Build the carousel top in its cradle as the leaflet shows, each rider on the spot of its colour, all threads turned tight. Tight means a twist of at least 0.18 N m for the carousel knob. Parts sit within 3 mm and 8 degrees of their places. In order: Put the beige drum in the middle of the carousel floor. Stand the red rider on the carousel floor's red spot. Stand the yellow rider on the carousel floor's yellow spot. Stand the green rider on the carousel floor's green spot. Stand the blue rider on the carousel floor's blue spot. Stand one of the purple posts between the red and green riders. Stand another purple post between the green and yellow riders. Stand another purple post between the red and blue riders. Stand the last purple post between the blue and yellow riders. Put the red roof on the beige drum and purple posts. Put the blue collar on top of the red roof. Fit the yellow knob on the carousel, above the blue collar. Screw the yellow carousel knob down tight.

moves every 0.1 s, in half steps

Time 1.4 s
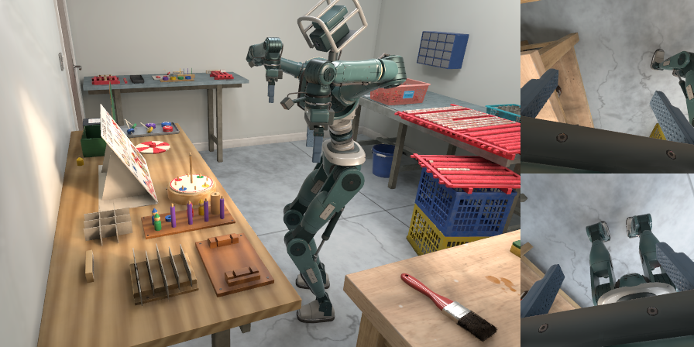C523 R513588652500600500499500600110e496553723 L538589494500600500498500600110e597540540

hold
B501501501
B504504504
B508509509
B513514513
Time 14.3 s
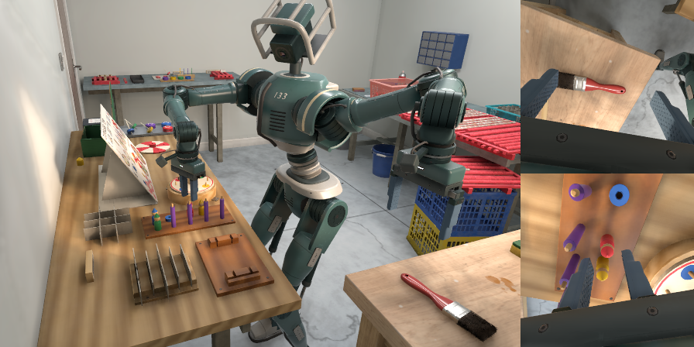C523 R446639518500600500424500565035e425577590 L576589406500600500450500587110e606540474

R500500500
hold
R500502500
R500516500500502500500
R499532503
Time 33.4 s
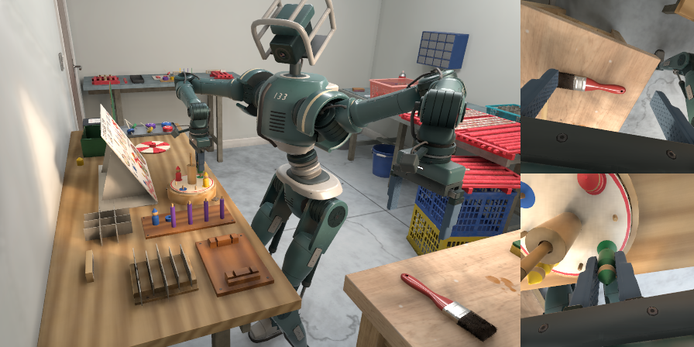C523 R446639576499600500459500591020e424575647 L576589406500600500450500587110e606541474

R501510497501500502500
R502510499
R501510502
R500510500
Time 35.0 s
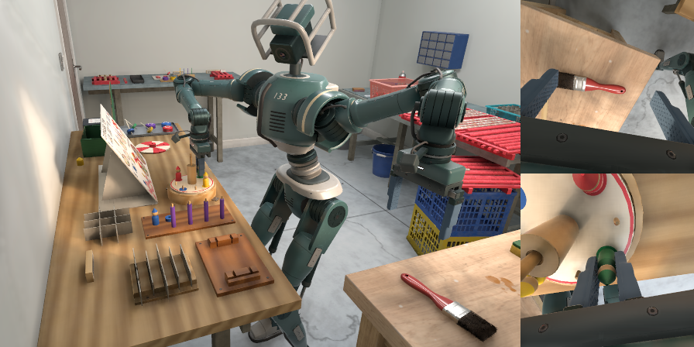C523 R446643575499600500459500591020e423577646 L576589406500600500450500587110e606541474

hold
hold
hold
R500492500
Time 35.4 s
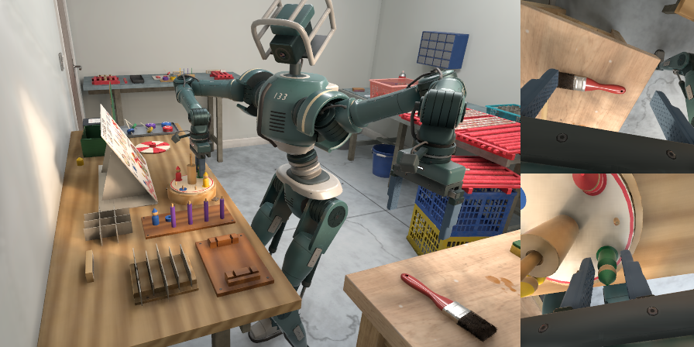C523 R446643575499600500459500591033e423577646 L576589406500600500450500587110e606541474

R500470500
R499444498
R498416492
R497402481500500500503
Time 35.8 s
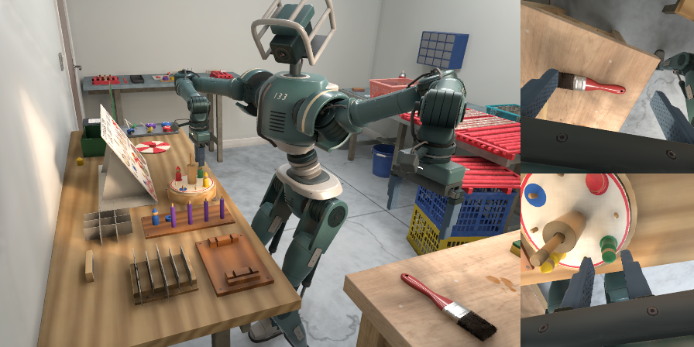C523 R446630574499600499459500591033e423572646 L576589406500600500450500587110e606541474

R495400464
R490414447e489450445
R482438422
R471462405
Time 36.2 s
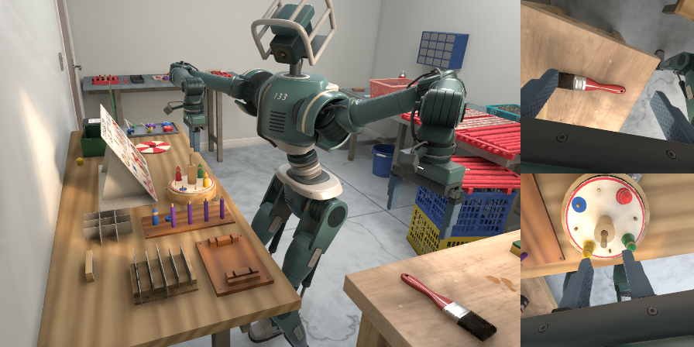C523 R444613561499600499458500591036e421563635 L576589406500600500450500587110e606541474

R463490400
R457514401
R456532403
R458542402
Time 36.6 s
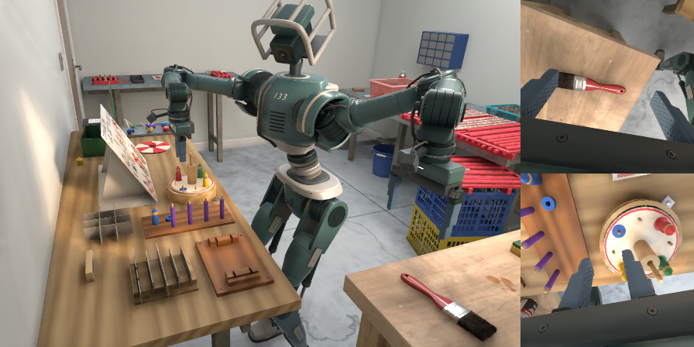C523 R435616541500600500459500591036e420564616 L576589406500600500450500587110e606541474

R460548406
R461552408
R461558408
R462558409500500500500
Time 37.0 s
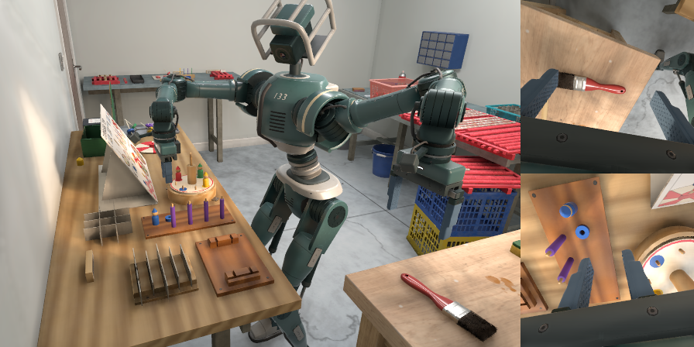C523 R427627521500600500459500591036e422569598 L576589406500600500450500587110e606541474

R463560411
R467558425
R476550445
R485536467
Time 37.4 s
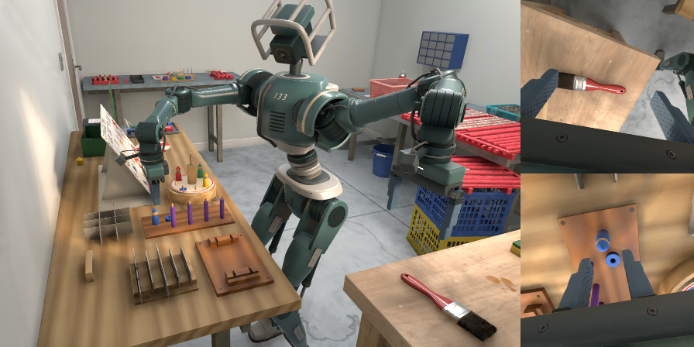C523 R421637507501600501459500591036e428576582 L576589406500600500450500587110e606541474

R493520486
hold
hold
hold
R498516501
